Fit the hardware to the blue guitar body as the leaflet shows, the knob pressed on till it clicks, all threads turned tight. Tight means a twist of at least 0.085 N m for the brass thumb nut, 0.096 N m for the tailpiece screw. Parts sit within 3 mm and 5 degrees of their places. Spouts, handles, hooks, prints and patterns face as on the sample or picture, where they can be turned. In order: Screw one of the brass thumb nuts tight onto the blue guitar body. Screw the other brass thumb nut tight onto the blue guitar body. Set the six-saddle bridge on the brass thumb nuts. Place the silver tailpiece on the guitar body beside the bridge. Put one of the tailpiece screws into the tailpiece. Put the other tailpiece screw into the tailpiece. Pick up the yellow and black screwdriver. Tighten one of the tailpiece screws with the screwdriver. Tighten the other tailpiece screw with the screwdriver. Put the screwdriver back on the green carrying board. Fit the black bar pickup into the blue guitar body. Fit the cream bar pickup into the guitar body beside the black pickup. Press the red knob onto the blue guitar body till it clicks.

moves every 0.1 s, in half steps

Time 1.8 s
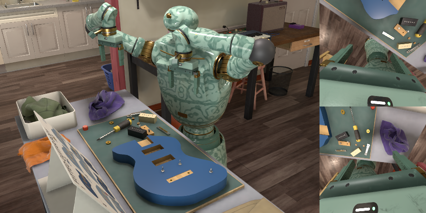C527 R443610587500600501422500563110e414582648 L521626536500600499422500563110e586579506

R501498502
R501496502 L501496502
R501488502e504486505 L503488503e506482508
R503478503e509472508 L503476503e509468514
R504466505498500501500e512462511 L503466503498500501500e508460516
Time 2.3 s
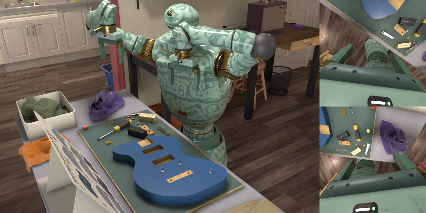C527 R443607587500600501422500563110e415579649 L521623537500600499422500563110e587576508

R503460503e513458510 L503462503e508456516
R501454502e515452509 L501454502e508450519
R501452502e516450507 L501452502e508450519
R501456502e514454507 L501456502e507456515
R501458502e514456507 L500458500e506456513
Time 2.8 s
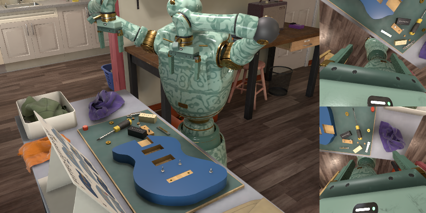C527 R444594587500600500422500563110e420566652 L521610537499600499422500563110e589563513

R500462500e511458507 L500462500e506458513
R501462502e511458507 L501462502498500501500e505458512
R501458502e512454505 L500458500e505456512
R501456502e512452505 L501456502e503454513
R500458500e512452505 L501458502e503454513
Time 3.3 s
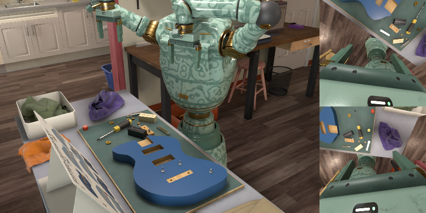C527 R444583587500600500422500563110e423553653 L521599537499600498422500563110e590550516

R500458500e512452505 L500456500e503454513
R500456500e512454505 L500456500e503454513
R500460500e511456504 L500460500e502456512
R500460500e511456504 L500460500e503458510
R500458500e511456504 L500460500e503458510
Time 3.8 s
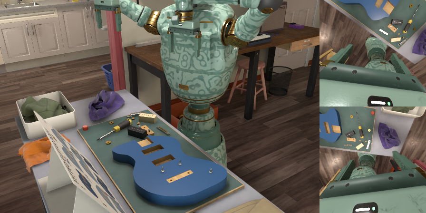C527 R444571587500600500422500563110e426540655 L521587537499600498422500563110e591538520

R501460502e511456504 L501460502e502458512
R500464500e508460504 L500462500e502460509
R500462500e507460502 L500462500e502460509
R500460500e510456502 L500460500e500458510
R500462500e510458502 L500462500e500458510
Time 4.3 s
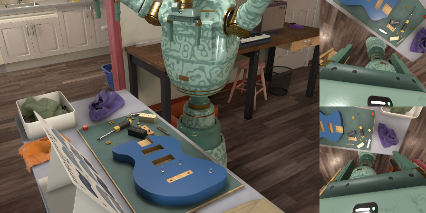C527 R443562587500600500422500563110e429528655 L521578537499600498422500563110e592526522

R500462500e508460501 L500464500e501460507
R500462500e508458501 L500462500502500499500e501460507
R500466500502500499500e507460502 L500466500e501460507
R500474500e504464502 L500474500e501464504
R500484500e501476502 L500482500e500476503
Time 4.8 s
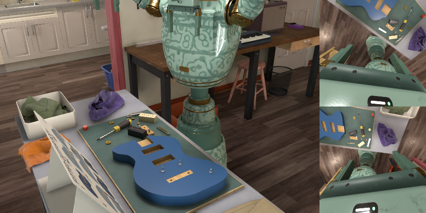C527 R443552587500600501422500563110e431517656 L521568536500600499422500563110e592515524

Re501490502 Le501488502
R500498500
hold
hold
hold
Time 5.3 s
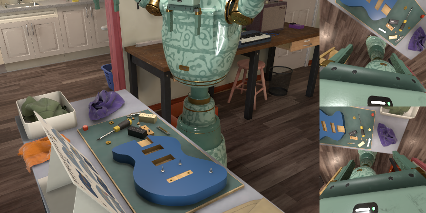C527 R443552587500600501422500563110e431516656 L521568536500600499422500563110e592514525

B501501499
R500498500 B503505498
B505510495
B508516492
B512522489
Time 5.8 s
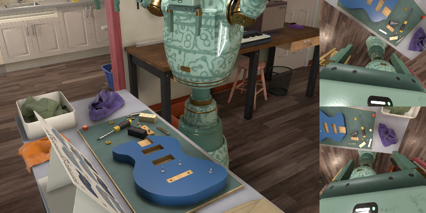C527 R445552583500600501424500564110e433516653 L521568532500600499424501564110e592514520

B515527486
L500500497 B518532483
B520536481
B522540479
B524543478
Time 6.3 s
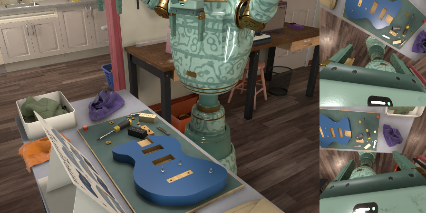C527 R449552570500600501428500570110e442516641 L522568513500600499428501570110e592514497

B526546476
B528548475
B528550474
B529551474
B529551474
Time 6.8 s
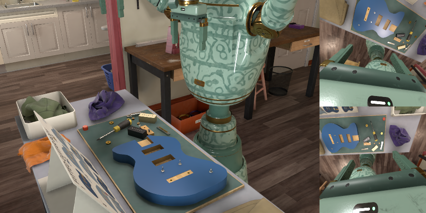C527 R454552550500600501436500576110e454516623 L520568486500600499436500577110e588514465

B528550474
B528549474
B527548475
B526546476
B524543478
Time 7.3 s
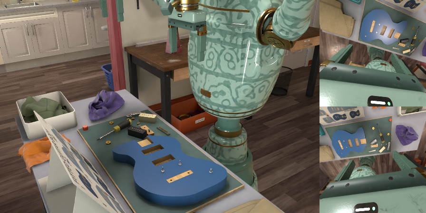C527 R456552531501600501443500582110e463516603 L517568461500600499443500582110e582514433

B522539480
B520535482
B517531484
B514526486
B512521489
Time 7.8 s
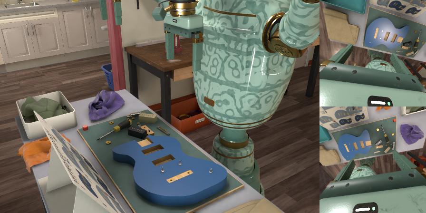C527 R457552518501600501449500586110e469516589 L513568445500600499449500586110e576514411

B509515492
B505509495
B502504498
hold
hold
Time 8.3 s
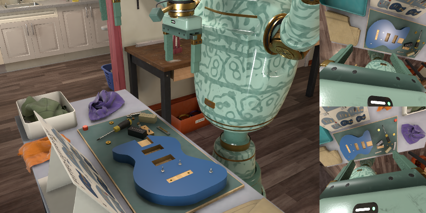C527 R457552516501600501450500586110e470516585 L512568442500600499450500586110e574514405

hold
hold
L512518486
L525540473
L535558458
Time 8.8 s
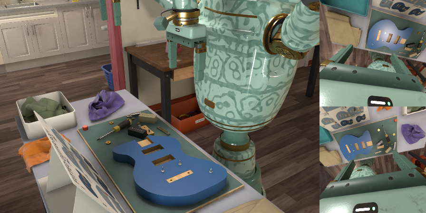C527 R457552516501600501450500586110e470516585 L515574438500600499450501586110e577517403

L540568449
L542572446
L544574447
L544574447500500500500
L544574447
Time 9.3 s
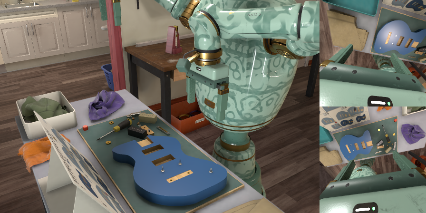C527 R457552516501600501450500586110e470516585 L527595423500600500450500586110e591533393

L544574447
L544574447500502500500
L542572446
L541570448
L535562455
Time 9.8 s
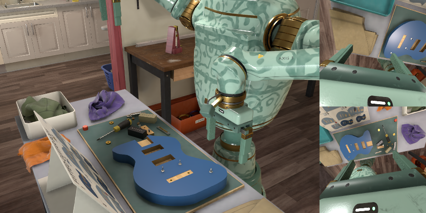C527 R457552516501600501450500586110e470516585 L539615408500600500451500587110e607549390

L530550464
L520532477
L510516487
L503506495
hold
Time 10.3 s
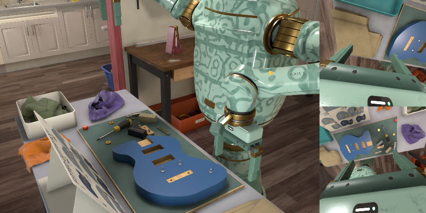C527 R457552516501600501450500586110e470516585 L543622403500600500450500587110e612553390

L502500501
hold
R501502503500500500460
R498522512500504500460 L500498500
R492546526500508500460
R487568539500510500462
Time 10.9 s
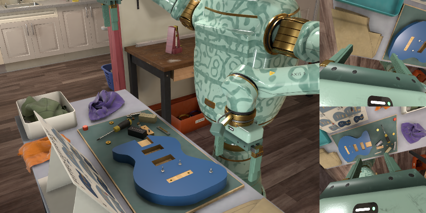C527 R456559520501600501453500588049e469519589 L543622403500600500450500587110e613554390

R486582545500510500500
R485586547500512500500
R485586547500514500500
R485588547499512502500
R484588548497512501500
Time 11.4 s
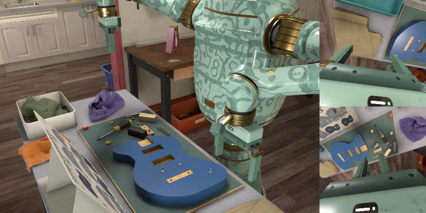C527 R451584533500600500464500593032e467534603 L543622403500600500450500587110e613554390

R484586548498514499500
R485586547500514500500
R485588547500512500500
R485588547500512500500
R484586548500512500500
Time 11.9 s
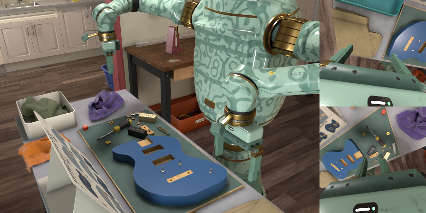C527 R446609546501600500476500597032e470547614 L543622403500600500450500587110e613554390

R484586548500514500500
R485586547499514502500
R485586547499512502500
R482586547500512500500
R482588547500514500500
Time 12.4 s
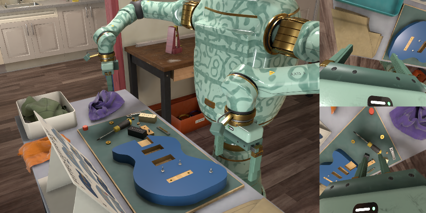C527 R441634560501600500488500599032e474557621 L543622403500600500450500587110e613553390

R482588547501514503500
R485586547501512503500
R487588543500512500500
R486590536500510500500
R492580523499506502500e488516484
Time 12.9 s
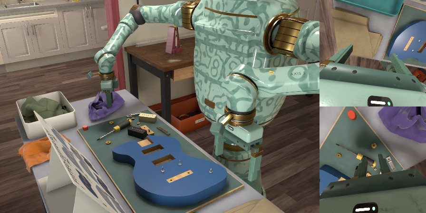C527 R437659571501600500499500600032e474564621 L543622403500600500450500587110e613553390

R495564513499504502500
R497540505
R501522503
R502508501
R500502500
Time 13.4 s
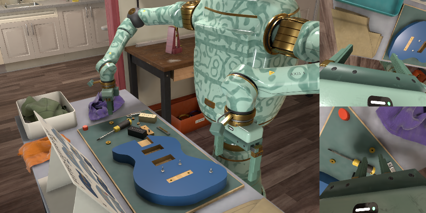C527 R437667572500600500500500600032e472567618 L543622403500600500450500587110e613553390

hold
hold
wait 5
R498518499
R496536500
R496540500
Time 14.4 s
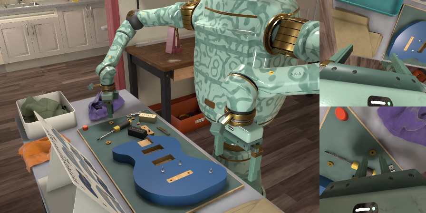C527 R436673572500600500500500600032e471569616 L543622403500600500450500587110e613553390

R497536501
R500532500
R500528500
R500520500
R500514500
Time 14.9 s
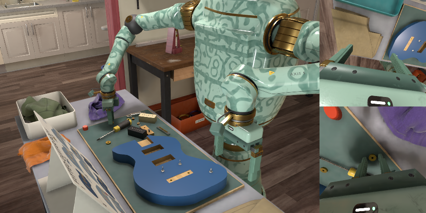C527 R435680572500600500500500600032e469573612 L543622403500600500450500587110e613553390

hold
hold
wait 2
R501500503
R501504503
R500506500
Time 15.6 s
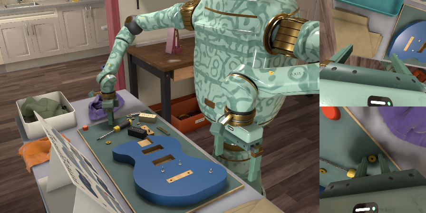C527 R435681572500600500500500600032e469574611 L543622403500600500450500587110e613553390

R501506498
R502506501
R501506503
R500500500
hold
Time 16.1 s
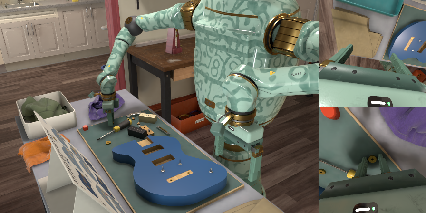C527 R435682572500600500500500600032e469574610 L543622403500600500450500587110e613553390

hold
hold
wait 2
R501498503
R500498504500500500468
hold
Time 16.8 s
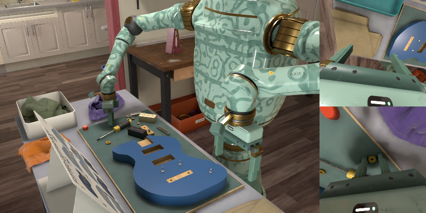C527 R435682572500600500500500600023e469574611 L543622403500600500450500587110e613553390

R500498500
hold
hold
hold
R502470501
R504440498
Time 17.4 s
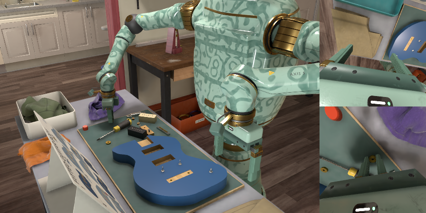C527 R435677572500600500500500600020e469573612 L543622403500600500450500587110e613554390

R509418484500498500500
R519414467500496500500
R535438439501492498500
R548468417501488498500
R553488406501486498500
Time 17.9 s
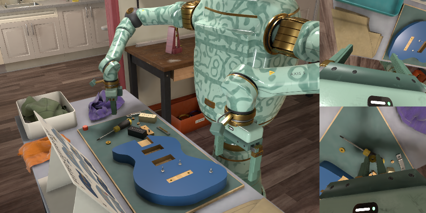C527 R444662557500600501493499600020e470566614 L543622403500600500450500587110e613553390

R554496404498486499500
R554498404498486499500e466506435
R556500405500488500500
R554500404500488500500
R554500404498486499500
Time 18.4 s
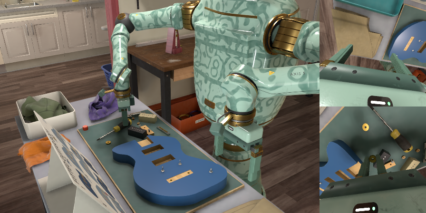C527 R459662531499600501480499598020e461569595 L543622403500600500450501587110e612554390

R553498406498486499500
R553498406500486500500
R553500406500486500500
R553500406498486499500
R553500406498488499500
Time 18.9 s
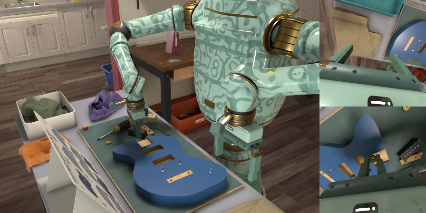C527 R474662504500600501467499595020e457573569 L543622403500600500450501587110e612554390

R555500407500488500500
R553498406500486500500
R552498405498486499500
R553500406498486499500
R552500408499486502500
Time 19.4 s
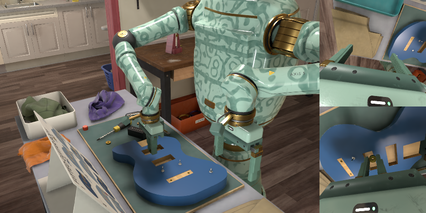C527 R489662477500600501455499590020e464576542 L543622403500600499450501587110e612554390

R547502418499490502500
R538504434497492501500
R524508458498494499500
R509510480500496500500
R503506495
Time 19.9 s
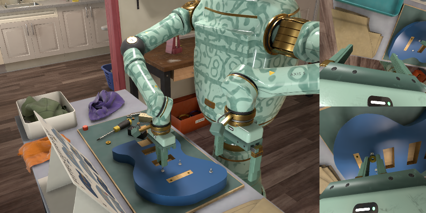C527 R496664464500600501450499587020e473579527 L543622403500600500450500587110e612554390

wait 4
R500500500
hold
hold
hold
R500500500
R499506497499500502500
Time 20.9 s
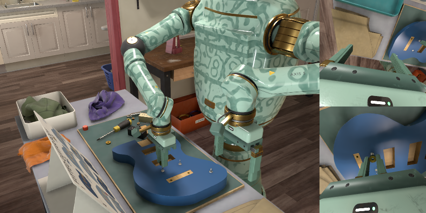C527 R496664464500600501450499587020e473579527 L543622403500600500450500587110e613554390

R500510496
R501510498
R500510500
R502510501
R502510501
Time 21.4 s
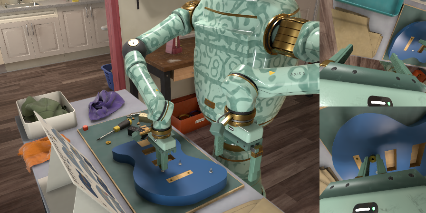C527 R496667464499600500450499587020e474581526 L543622403500600500450500587110e613554390

R500510500
R500510500
R500510500
R502510501
hold
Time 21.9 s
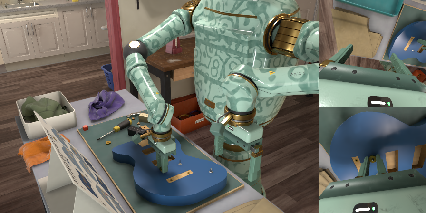C527 R496669464499600500450499587020e475583526 L543622403500600500450500587110e613554390

hold
hold
hold
R500500500500544500500
R498500499500588500500e503524511
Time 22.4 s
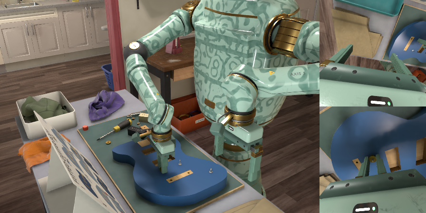C527 R497670464499600500471500596020e475584526 L543622403500600500450500587110e613554390

R498500499500604500500
R498500499500606500500
R498500499500606500500
R498500499500606500500
R498500499500606500500
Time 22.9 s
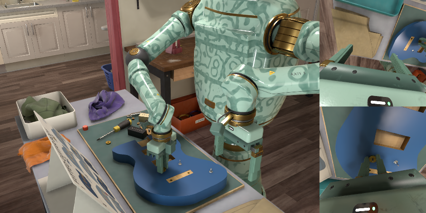C527 R497670464499600500565501576020e476590530 L543622403500600500450500587110e613554390

R498500499498606499500e509530512
R498500499498606499500
R498500499498604499500e506516506
R497500498498606499500
R497500498498606499500e501506503
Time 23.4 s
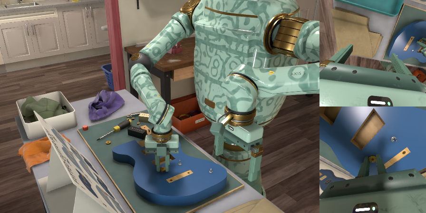C527 R497670464499600500599501485020e478596532 L543622403500600500450500587110e612553390

R497500498498606499500e497496498
R497500498498604499500
R497500498498604499500e502504501
R498500499498606499500e498494499
R498500499498606499500e498494499
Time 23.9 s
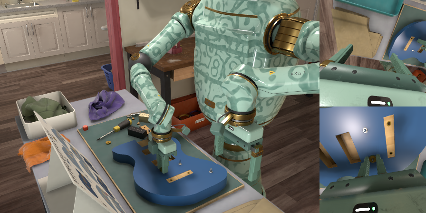C527 R497670464499600501540501409020e478596532 L543622403500600500450500587110e613553390

R497500498498604499500e501502503
R497500498498604499500e499504502
R497500498497606501500e497500501
R497500498497606501500e499500502
R497500498497604501500e501500503
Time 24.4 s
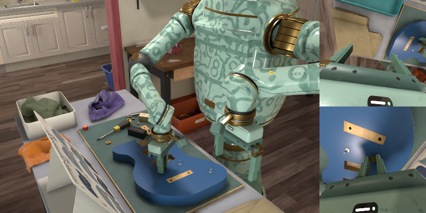C527 R497670464499600501445500417020e478596532 L543622403500600500450500587110e613554390

R497500498497604501500
R497500498497598501510
R497500498497564501508
R500502500498520499500
R502500501500462500500
